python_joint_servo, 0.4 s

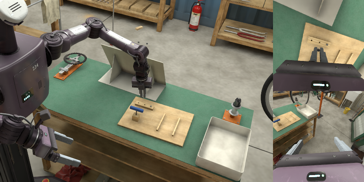R joints 7 80 27 140 -67 3 -85, 451 -210 1261, 66 45 -59, 67 -72 20, 110. L joints 75 82 -92 84 -67 -6 14, 437 548 945, 11 9 -99, 97 20 13, 9. Torso joints 826. Base. Camera 823 -723 1992, -25 75 -61, 93 37 7
right.servo_j([0.116, 1.396, 0.463, 2.438, -1.178, 0.059, -1.491])
right.gripper.move(0.110)
left.servo_j([1.311, 1.435, -1.607, 1.475, -1.162, -0.104, 0.245])
left.gripper.move(0.009)
torso.move(0.826)
base.move(0.000, 0.000, 0.000)

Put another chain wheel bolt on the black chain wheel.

right.servo_j([0.116, 1.400, 0.459, 2.436, -1.172, 0.058, -1.492])
left.servo_j([1.243, 1.621, -1.563, 1.846, -1.050, -0.314, 1.156])
left.gripper.move(0.006)
